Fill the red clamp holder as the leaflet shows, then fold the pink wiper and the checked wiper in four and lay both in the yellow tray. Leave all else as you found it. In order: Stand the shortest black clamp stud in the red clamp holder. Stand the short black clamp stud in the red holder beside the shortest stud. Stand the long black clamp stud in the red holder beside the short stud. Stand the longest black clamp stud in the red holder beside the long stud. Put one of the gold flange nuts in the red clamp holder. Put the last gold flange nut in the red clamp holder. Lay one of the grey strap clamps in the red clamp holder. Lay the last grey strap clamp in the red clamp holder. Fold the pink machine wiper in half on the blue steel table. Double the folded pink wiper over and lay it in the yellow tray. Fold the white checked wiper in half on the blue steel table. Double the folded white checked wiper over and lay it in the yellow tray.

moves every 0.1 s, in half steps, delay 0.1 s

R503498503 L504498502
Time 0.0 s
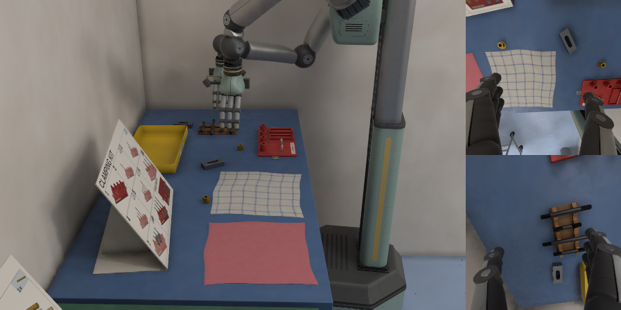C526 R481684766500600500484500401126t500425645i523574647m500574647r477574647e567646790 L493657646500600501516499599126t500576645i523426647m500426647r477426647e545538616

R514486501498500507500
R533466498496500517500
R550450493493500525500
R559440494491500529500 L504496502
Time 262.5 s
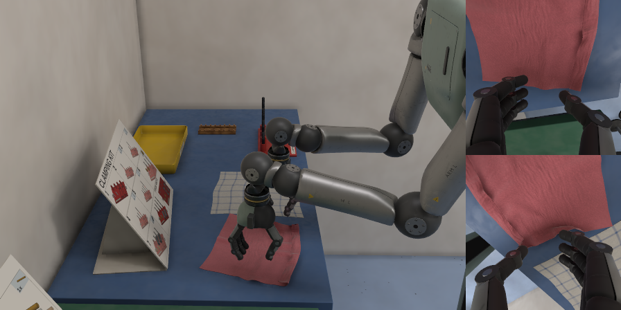C526 R525695567498600499416499554050t500466645i523533647m500533647r477533647e612655592 L509695514498600500595502470050t500535645i523467646m500467647r477467647e595651485

R513498499502470499500 L512498508
R507500499500490500500
R502500499
hold
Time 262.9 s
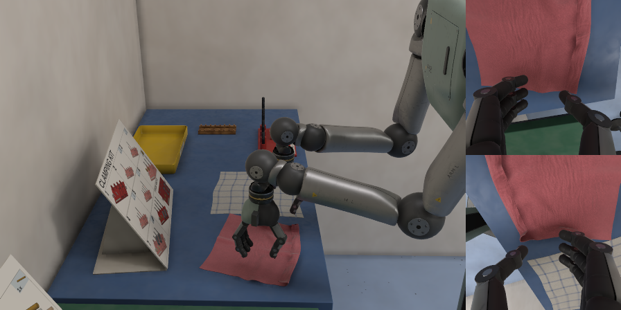C526 R528695567498600500405498532050t500466645i523533647m500533647r477533647e614655592 L511695516498600500595502468050t500535645i523467646m500467647r477467647e596651485

hold
R503498500
R498504491500498500500 L501500489
R488518474500496500500 L495504470500496500500
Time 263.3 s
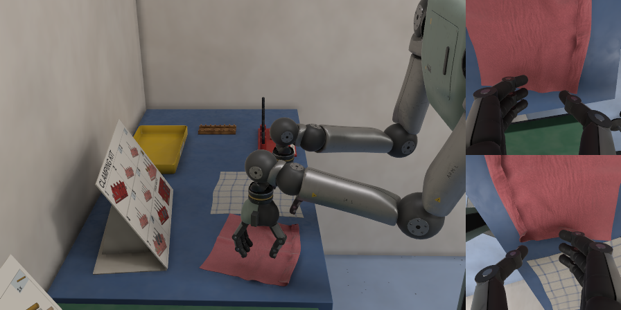C526 R528695567498600500405498532050t500466645i523533647m500533647r477533647e614655592 L511695516498600500595502468050t500535645i523467646m500467647r477467647e596651485

R479528460500492500500 L492508457500492500500
R476530457501492502500 L489508454500492500500
R481532466501494502500 L490510461500494500500
R490536482500496500500 L495512476
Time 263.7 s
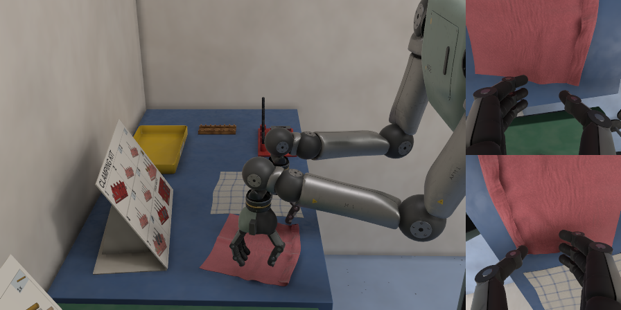C526 R523701560498600501404498527050t500466645i523533647m500533647r477533647e610654589 L509697508498600500596502473050t500535645i523467646m500467647r477467647e596651483

R499532498 L502514496500498503500
R506522513 L508514512
R510512523 L510512523
R508504527 L509510529
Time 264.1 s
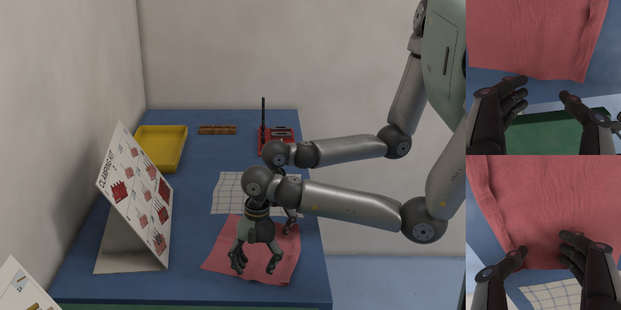C526 R522708559499600501403499525050t500466645i523533647m500533647r477533647e609654587 L508700506498600501597503475050t500535645i523467646m500467647r477467647e597652482

R508500527 L509510529
R508500527 L508512527
R508498522 L507518523
R505496514 L506526516
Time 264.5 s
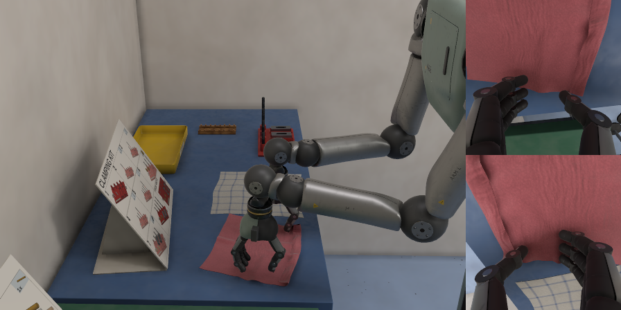C526 R524709565498600500403498526050t500466645i523533647m500533647r477533647e612655589 L510703512497600500597503475050t500535645i523467646m500467647r477467647e597652483

R504496507 L504524507
R503498503
L502502499500500500500
hold
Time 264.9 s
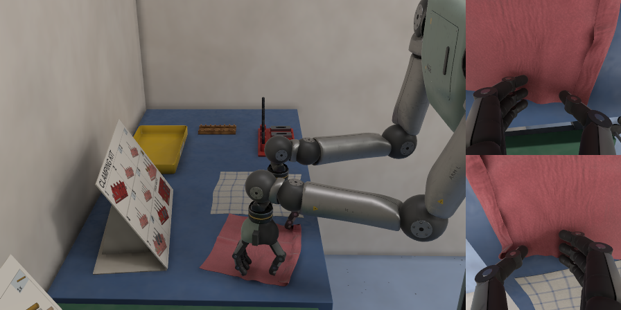C526 R524708567498600500403498526050t500466645i523533647m500533647r477533647e613655589 L510708515498600500597502474050t500535645i523467646m500467647r477467647e597652484

hold
R502500499 L503500500
R502504499 L503504500
R502508499 L502508499
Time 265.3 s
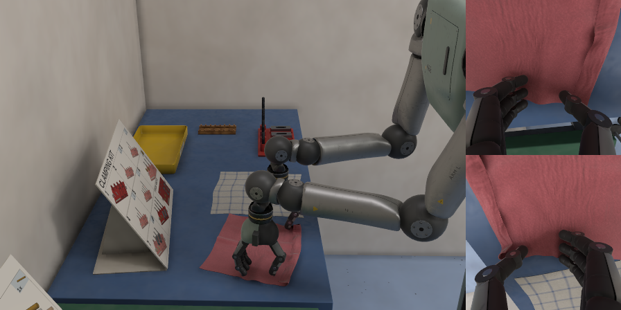C526 R524709567498600501403498526050t500466645i523533647m500533647r477533647e613655589 L510708515498600500597502474050t500535645i523467646m500467647r477467647e597652484

R503510500 L500510500
R503510500 L500508500
R503512500 L503508500
L503512500
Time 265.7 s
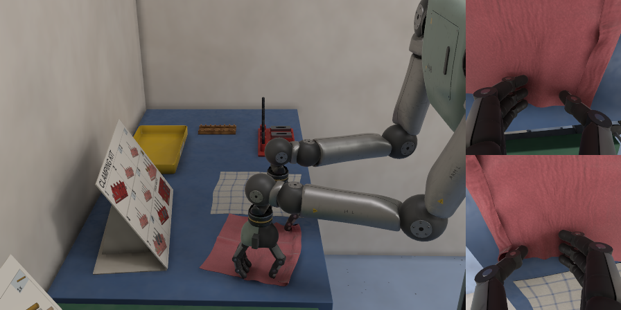C526 R524710567498600501403498526049t500465645i523533647m500533647r477533647e613655589 L510710515498600500597502474050t500535645i523467646m500467647r477467647e597652484

R503510500 L500512500
hold
hold
L503510500m500499500
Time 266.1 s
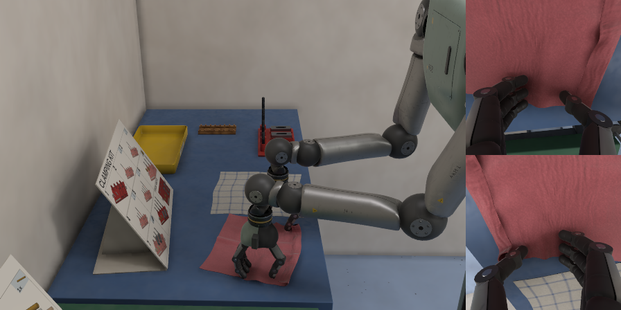C526 R524710567498600501403498526049t500465645i523533647m500533646r477533646e613655589 L510710515498600500597502474049t500535645i523467646m500468646r477467646e596651484

Rt500500501m500501500
L503508500t500499501m500498500
Rr500501500
Rt500503500i500496500m500497500r500497500 Lt500497500i500503500m500503500r500503500
R503508500t500506500i500493500m500493500r500493500 L503510500t500493500i500507500m500508500r500507500
Rt500510500i500490500m500490500r500490500 Lt500490500i500510500m500511500r500510500
Rt500506500i500497500m500497500r500497500 Lt500488500i500510500m500510500r500510500
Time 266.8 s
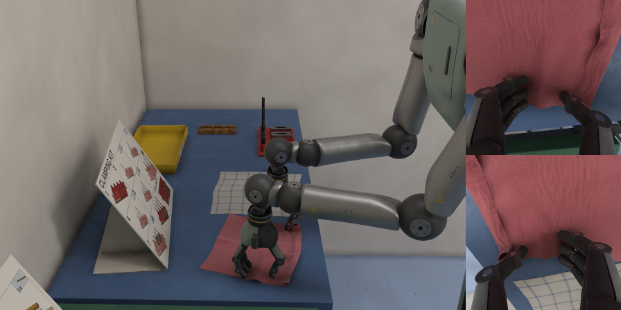C526 R524710567498600500403498526047t500466645i523531647m500531646r477531646e613655589 L510710515498600500597502474047t500534645i523469646m500469646r477469646e596651484

R503510500t500506499i500498500m500498500r500498500 L503508497i500504500m500505500r500505500
Rt500511497i500495499m500496499r500496499 Lt500496500i500504500m500503500r500504500
Rt500515497i500493499m500494499r500494499 L502510499t500501500i500500501m500501500r500500501
Rt500512497m500494499r500494499 Lt500496499i500503499m500503499r500503499
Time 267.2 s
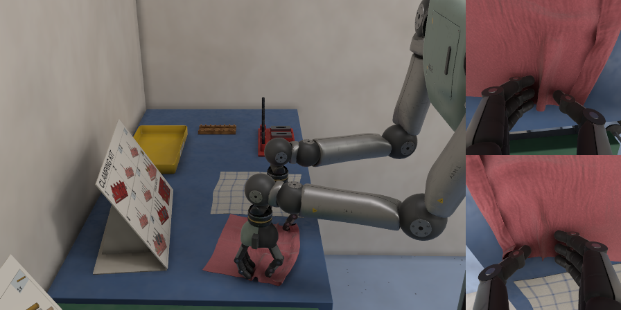C526 R524710567498600500403498526035t500472644i523525646m500525646r477525646e613655589 L510710515498600500597502474028t500524644i523477646m500478646r477478646e596651484

Rt500509497i500494499m500495499r500495499 Lt500491498i500505499m500505499r500505499
R506508500t500507499i500495500m500495500r500495500 Lt500488496i500506498m500506498r500506498
R506508500t500505499i500496500m500496500r500496500 Lt500490497i500505499m500505499
R506508500t500504500i500497500m500496500r500496500 Lt500493498i500504499m500504499r500504499
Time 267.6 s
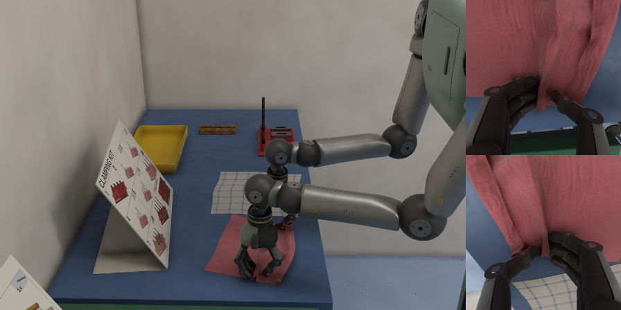C526 R524710567497600500403497526016t500485641i523518645m500519645r477518644e613655589 L510711515498600500597502474018t500518642i523482645m500483645r477483645e596651484

R506510500t500504499i500496500m500496500r500496500 L506508498t500495499i500503500m500503500r500503500
Li500503500m500503500r500503500
Rt500504499i500497500m500497500r500497500 L506508498t500497500
Ri500498500 L504510499i500502500m500502500r500502500
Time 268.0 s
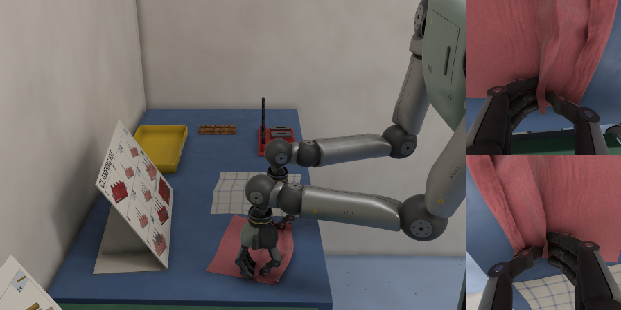C526 R524710567497600501403497526008t500489641i523513644m500514644r477513644e613655589 L510711515497600501597503474006t500511640i523487644m500487644r477487644e597652484

R506510500m500497501r500498501 Lt500497500i500502501m500502501r500502501
Rt500503500i500498501 Lm500502501
L506510498i500502501m500502501r500501501
Rt500504499i500498500m500497500r500499500 L506512498t500497499m500503500r500502500
Rt500504499i500498500r500498500 Lt500496499i500502500
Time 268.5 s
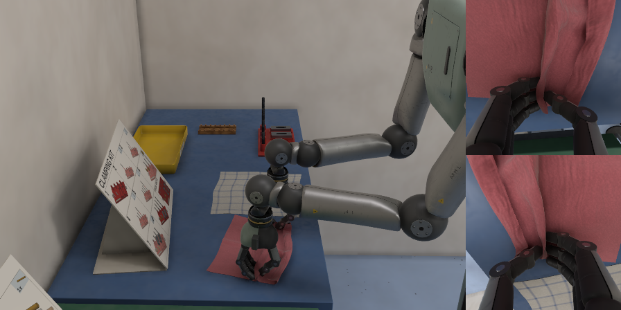C526 R524710567497600501403497526003t500491641i523510644m500511644r477510644e613655589 L510711515497600501597503474002t500510641i523490644m500489644r477490644e597652484

Rt500504499i500498500m500497500 L506512498m500503500
hold
Rt500504499r500499500 Lr500501500
Ri500499500r500499500 Lm500504500
R504508502m500496500 L506508498t500496499
R504504502i500498500r500499500 L506504498
R506498500 L506498498
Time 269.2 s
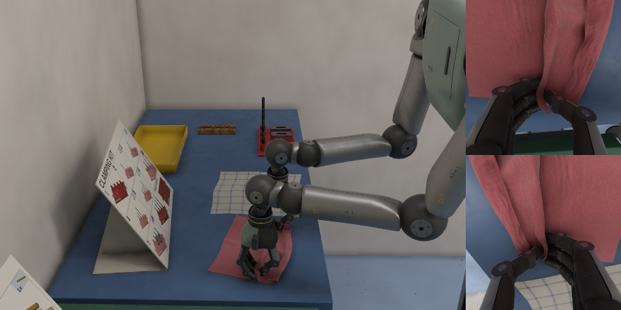C526 R524710567498600500403498526001t500492641i523508644m500511644r477508644e613655589 L510711515497600501597503474001t500509641i523492644m500490644r477492644e597652484

R507494502t500505498r500498500 L506492498499500496500i500502501r500501501
R504488502m500495499 L506488498i500502500m500505499
R503486500502498499500i500499500 L504484499t500496499r500502500
R503482500i500498500r500499500 L504482499t500495499i500502500m500505499
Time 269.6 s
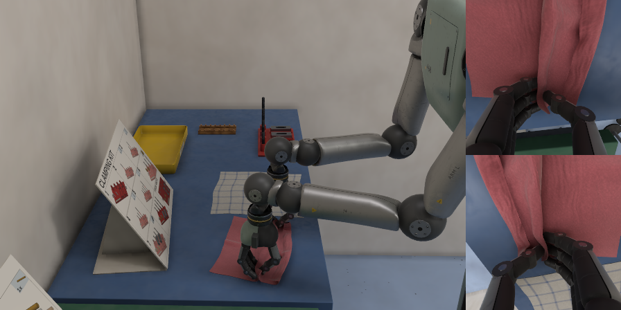C526 R524709567498600501403498525000t500493641i523507644m500511646r477507644e613655589 L511709515499600500597501474000t500508641i523493645m500490645r477493645e597652484

R503476500500500500500t500505498 L503476500i500502500
R505460496498502504500r500499500 L503460497500500503500t500495498m500506499r500502500
R508438493498504510500m500494498 L502438496502502509500t500494498i500502499m500507498
R516420488498506515500 L503420492503506516500r500502500
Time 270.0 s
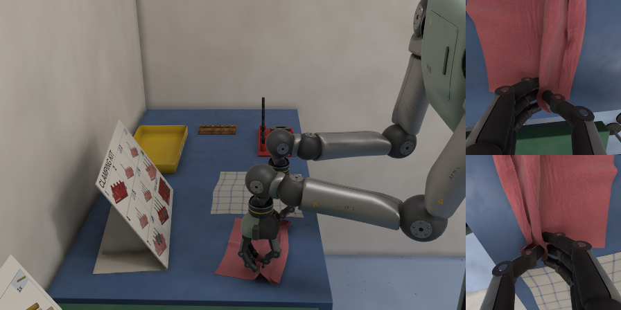C526 R524702567496600500403497526000t500493642i523506645m500511646r477506644e613655590 L511702514497600500597503474000t500507642i523494645m500490646r477494644e597652484

R522406483494508524500r500499500 L507406486504510523500i500502500r500502500
R524402479492510528500 L508402485505510527500i500502500m500508498
R524406479491510526500 L505406485504510529500t500493497
R520424483492508521500t500506498 L504424489501508523500i500502499m500509497r500502499
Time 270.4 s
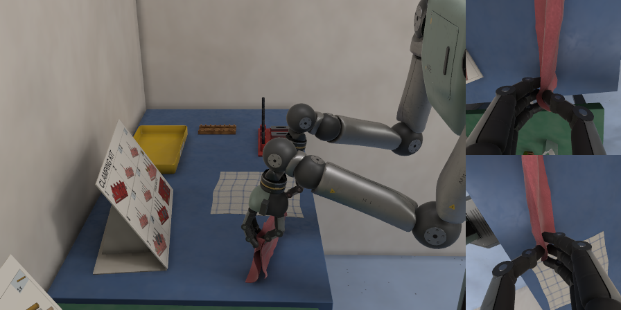C526 R529681563478598497407480532000t500493642i523506645m500511646r477505644e619656596 L511681511479598504592521468000t500507643i523495645m500490647r477496645e603654480

R514444488493506517500 L501444492502506517500
R508466493 L500466494501504510500
R503486497498500504500i500498499m500493498
R502496499498500501500r500499500
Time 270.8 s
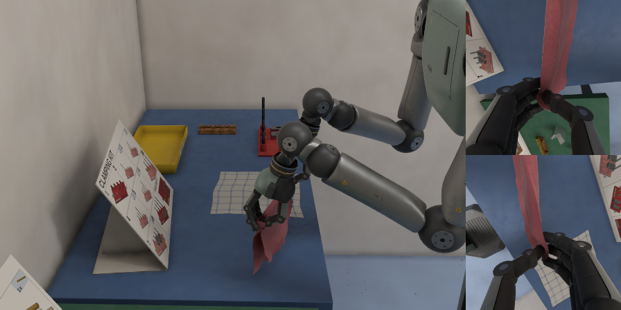C526 R531671561468595494411473537000t500494642i523506645m500512646r477505644e621656601 L511671510469595506588532465000t500507643i523496644m500490647r477497644e606655478

R503500500m500492498
hold
hold
Rt500506497i500498500
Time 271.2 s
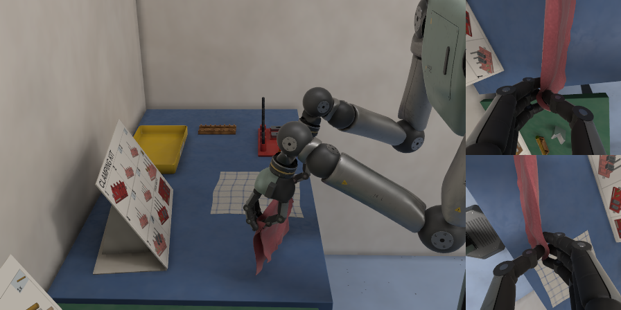C526 R531671561468595493411473537000t500493642i523505644m500511647r477504644e622656601 L511671510469595506588531465000t500507643i523496644m500490647r477497644e606655477

hold
hold
Rt500507497m500492497r500499500
Ri500498499
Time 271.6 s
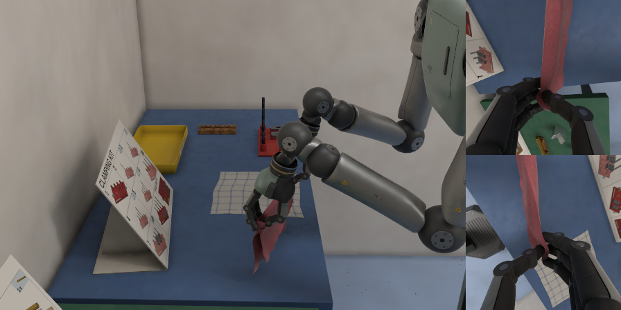C526 R531671561468595493411473537000t500493642i523505645m500511647r477504644e622656601 L511671510469595506588531465000t500507643i523496644m500490647r477497644e606655477

hold
hold
hold
hold
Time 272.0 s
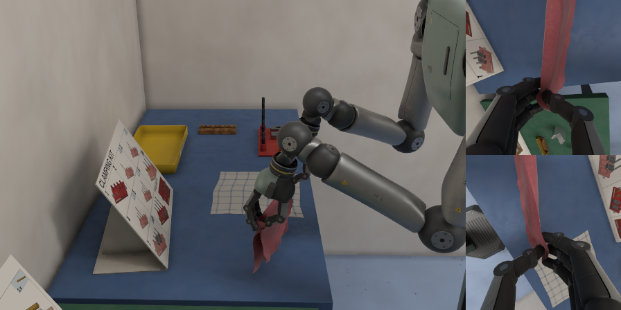C526 R531671561468595493411473537000t500493642i523505645m500511647r477503644e622656601 L511671510469595506588531465000t500507643i523496644m500490647r477497644e606655477

hold
hold
hold
hold
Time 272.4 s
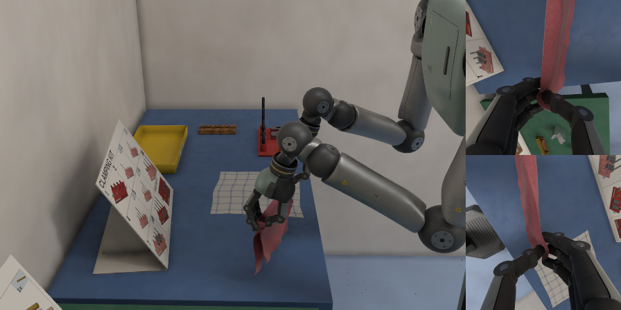C526 R531671561468595493411473537000t500493642i523505645m500511647r477503644e622656601 L511671510469595506588531465000t500507643i523496644m500490647r477497644e606655477

hold
hold
hold
hold
hold
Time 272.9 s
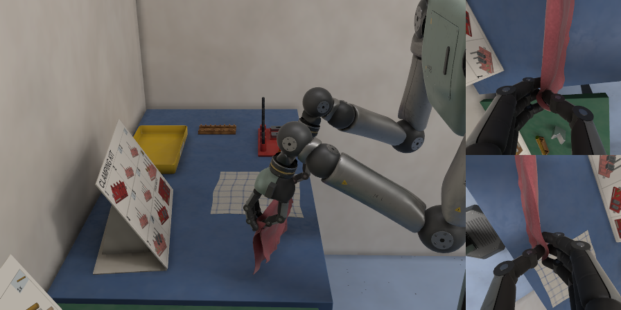C526 R531671561468595493411473537000t500493642i523505645m500511647r477503644e622656601 L511671510469595506588531465000t500507643i523496644m500490647r477497644e606655477

hold
hold
R491520502502500499500 L493518504
R480542507502500496500 L481540509500500497500
R472552511503500495500 L472550511500500494500
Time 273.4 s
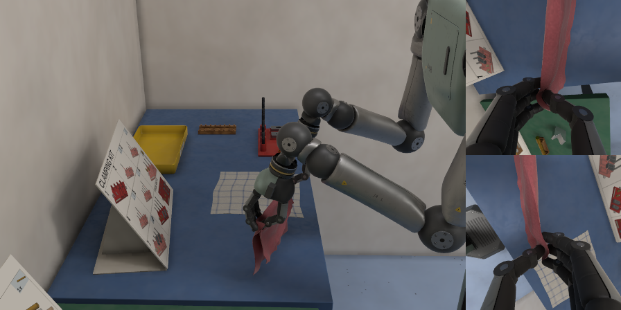C526 R530672561469595494411473537000t500493642i523505645m500511647r477503644e622656600 L510672510469595506588531465000t500507643i523496644m500490647r477497644e605655477

R467552513503500495500 L467550513500500494500
R458548516502500493500 L458548516499500493500
R452546518503500492500 L451544519499500493500
R446544520503500492500 L446542520498500491500
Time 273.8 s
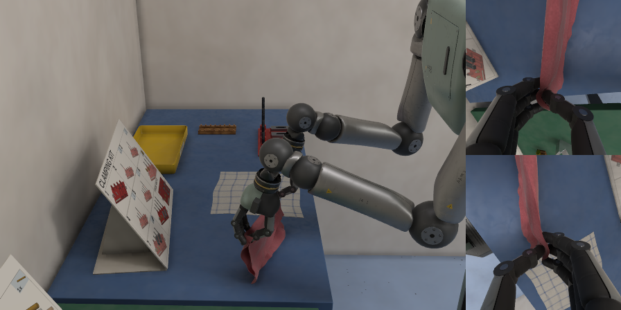C526 R522684564474596495410477536000t500493642i523504645m500511647r477503644e619656595 L503684513474596506590526465000t500507643i523496644m500490647r477497644e600653480

R443542523502500490500 L445544522499500490500
R440544523502500487500 L440542523499500487500
R440544523504500486500 L439542521497500487500
R445538522502500487500 L443538520498500489500
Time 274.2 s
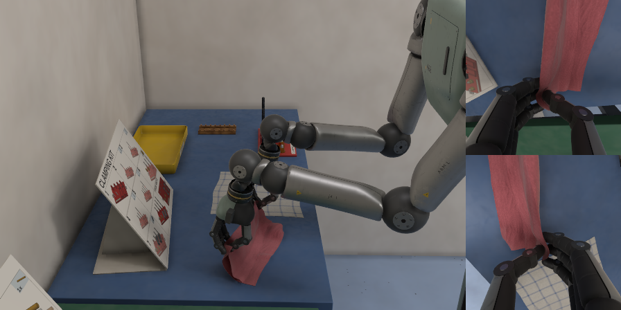C526 R509694569482598498408484536000t500493642i523504645m500511647r477503644e607654589 L490694518483598505592518464000t500507643i523496644m500490647r477497644e585646486

R452532521501502492500 L451532519499500493500
R461524516 L461524516500500497500
R469518514 L470518511
R484508506 L484508506
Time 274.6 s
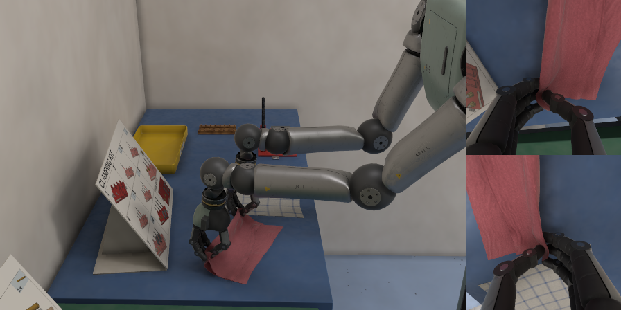C526 R498702573490599499407491536000t500493642i523504645m500511647r477503644e594649587 L478702523489599504593511464000t500507643i523496644m500490647r477497644e570636492

R496500501
L503498497
R503498500
hold
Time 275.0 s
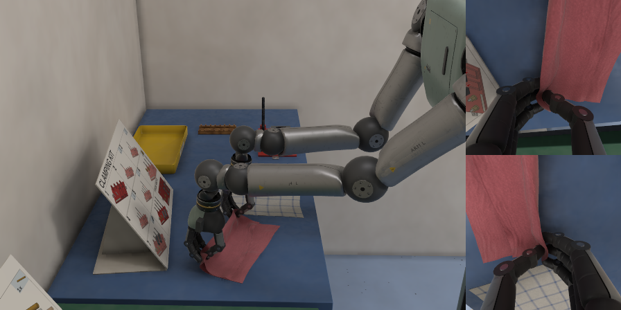C526 R495704574489599499407490536000t500493642i523504645m500511647r477503644e592648586 L476703524489599504593512464000t500507643i523496644m500490647r477497644e568633493

hold
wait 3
R502496499t500505498i500499500m500493498r500501501 L503496497t500495497i500500501m500507497r500499500
R500496500t500497500i500506501m500500499r500508502 L502494499t500503500i500493502m500500499r500493502
R498494501t500487502i500514502m500507500r500515503 L500494500t500512502i500486502m500492500r500485502
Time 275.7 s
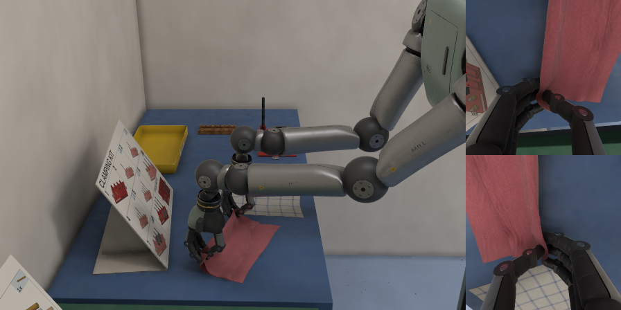C526 R495704574489599499407490536000t500493642i523505645m500511647r477503644e592648586 L476703523489599504593512464000t500507643i523496644m500490647r477497644e568633493

R498494501t500484502i500515502m500510500r500516502 L498494501t500515502i500484501m500489500r500484502
R498494501t500486502 L498494501t500513502i500488501
R498494501t500492501i500506500 L498494501
R494488502m500502500 L497488503
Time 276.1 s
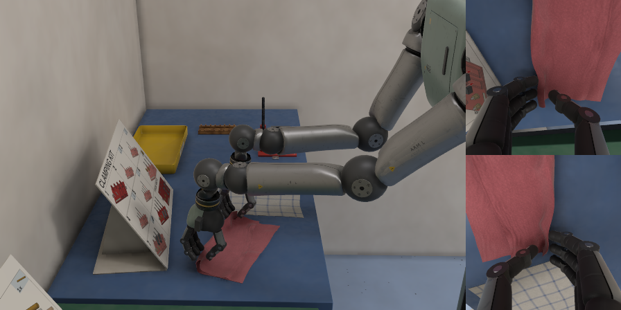C526 R495703574489599499407490536021t500481644i523518647m500519647r477518647e591648586 L475703524489599504593512464020t500519644i523481646m500481647r477482646e567632493

R491480502 L493480504i500499500
R491470502 L493470504
R497462503502500499500 L497462500
R511464498500500497500 L512464495499500498500
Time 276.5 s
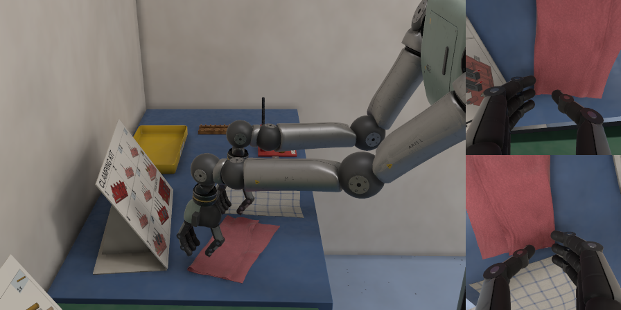C526 R493699575489599499407490536026t500477645i523521646m500521647r477521647e589647587 L473699525489599504593512464026t500523645i523479647m500479647r477479647e565631493

R529472488500500494500 L530472489498500494500
R547484480502500493500 L548484482498500491500
R557494477502500490500 L558494478496500490500
R554500480502500490500 L555500478496500490500
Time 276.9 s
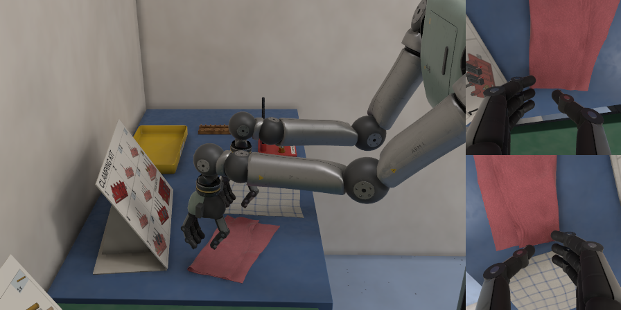C526 R498693573492600499407493536026t500477645i523521646m500521647r477521647e592648587 L478693523492600503593508464026t500523645i523479646m500479647r477479647e569635492

R544502483503500492500 L545500485496500490500
R525500492 L525500492
R509500498500500497500
hold
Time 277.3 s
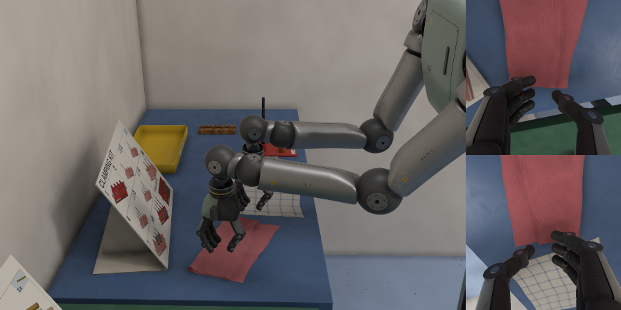C526 R507694570498600501407497536026t500477645i523521646m500521647r477521647e596650588 L488693519498600501593502464026t500523645i523479646m500479647r477479647e575639490

hold
R517516498501502504500 L520518498502502506500
R530534501502504509500 L537538500504506510500
R534542502504504510500 L540546500504506510500
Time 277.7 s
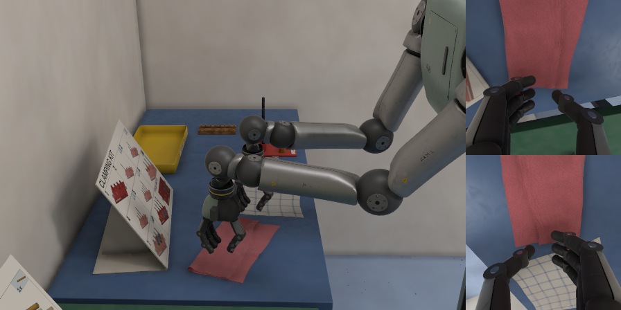C526 R508695569498600501407497537026t500477645i523521646m500521647r477521647e597650588 L488695519497600501593503464026t500523645i523479646m500479647r477479647e577641490

R525542502502502509500 L530544501504504507500
R511542501501502504500 L516544500502502506500
R503540500 L504540499
R500522500 L499522498500500500500
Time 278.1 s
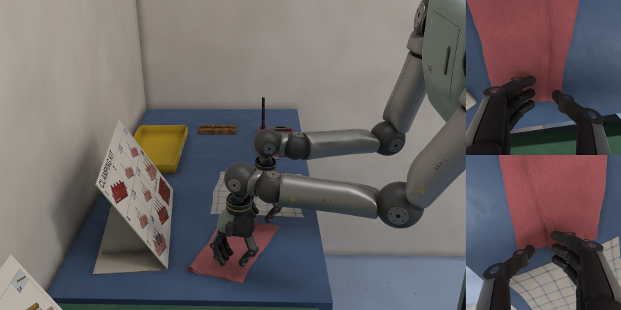C526 R513705570492600503408491539026t500477645i523521646m500521647r477521647e605653591 L495705519491600503591510461026t500523645i523479646m500479647r477479647e585646487

L502506499
R503498500
hold
hold
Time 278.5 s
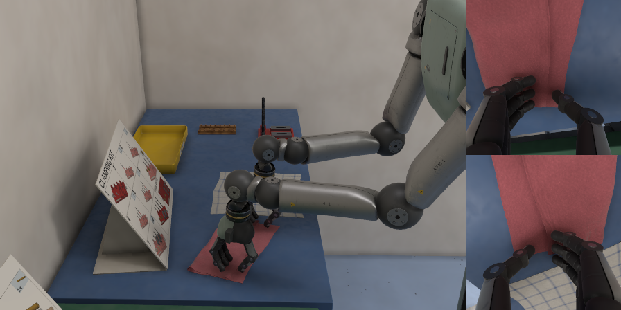C526 R513708570492600503408491539026t500477645i523521646m500521647r477521647e605653590 L494708519491600503591509461026t500523645i523479646m500479647r477479647e585646487

hold
R502500499 L500500500
R502504499 L500502500
R502506499 L502506499
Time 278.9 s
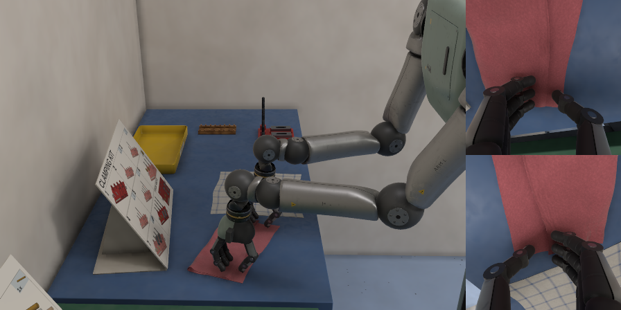C526 R513708570492600503408491539026t500477645i523521646m500521647r477521647e605653590 L494708519491600503591509461026t500523645i523479646m500479647r477479647e585646487

R501506502 L502506499
R501506502 L502506499
R502506499 L501506502
R502508499 L501508502
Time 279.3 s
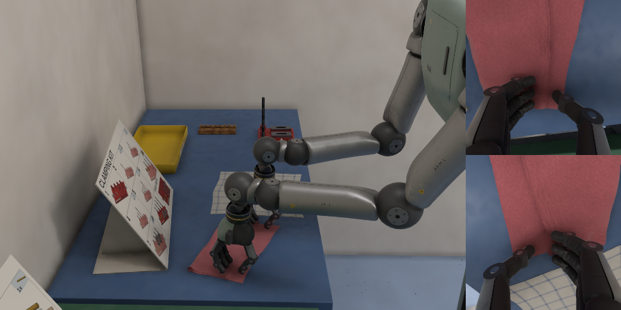C526 R513709570492600503408491539026t500477645i523521646m500521647r477521647e605653590 L494710519491600503591509461026t500523645i523479646m500479647r477479647e585646487

hold
hold
hold
R500506500t500498501
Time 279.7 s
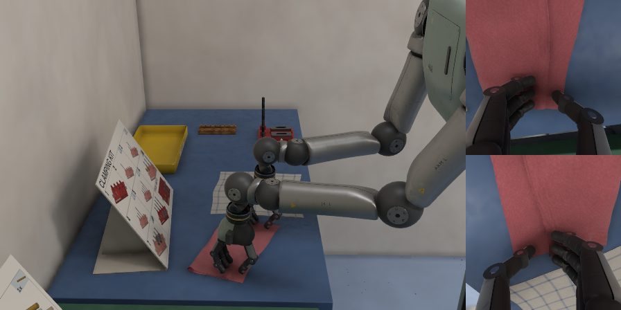C526 R513710570492600503408492539025t500478644i523521646m500521647r477521647e605653590 L494710519491600503591509461025t500522644i523479646m500479647r477479647e584646487

hold
Rt500498502
Lt500500501
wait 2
Lt500501501
Rt500497501
R500508500500500500500 L500508500499500498500
R500508500497500497500 L500508500499500496500t500501501
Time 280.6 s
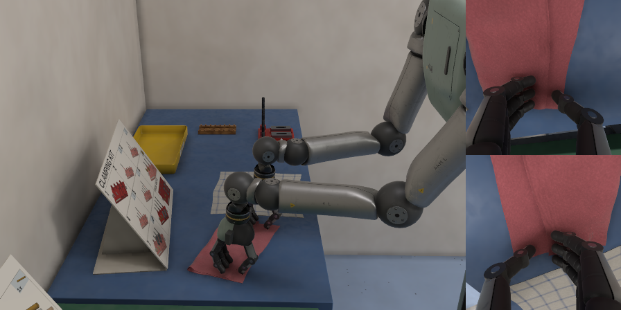C526 R513709570493600503408492539025t500478645i523521646m500521647r477521647e605653590 L494710519492600503591509461025t500522645i523479646m500479647r477479647e584646487

R500508500499500496500
R500508500500500497500 L502510499499500498500t500501501
L503510500499500498500
hold
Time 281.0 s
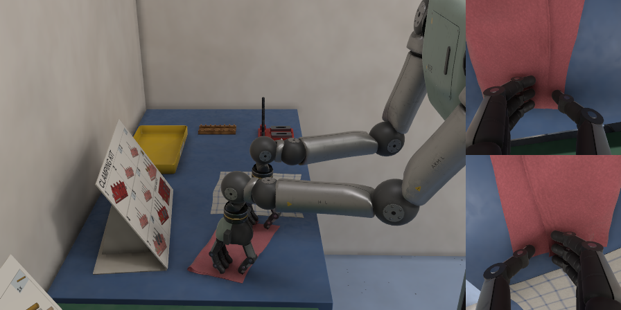C526 R512710570495600502408495539025t500477645i523521646m500521647r477521647e603653588 L494710519495600502592506460026t500523645i523479646m500479647r477479646e582645488

hold
R503508500500500500500t500494501i500503500m500503500r500503500 L504508499t500504501i500498500m500498500r500497500
R504510499499498498500m500504500 L506510498499498498500r500496500
Rt500493501i500503500m500505500r500503500 L509510498t500506501i500497500m500497500r500495500
